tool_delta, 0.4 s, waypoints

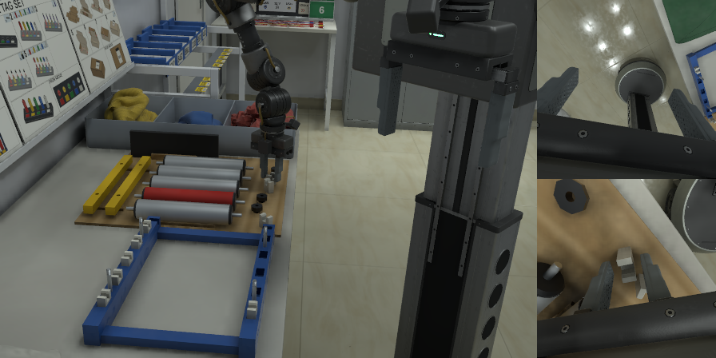R 28 653 1559, 0 100 0, 83 0 -55, 34. L 178 200 591, 0 100 0, -68 0 73, 110. Base. Camera 691, 1 39 92, 100 -3 0

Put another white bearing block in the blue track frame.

R500500500500500500466 L500500500 B500500500
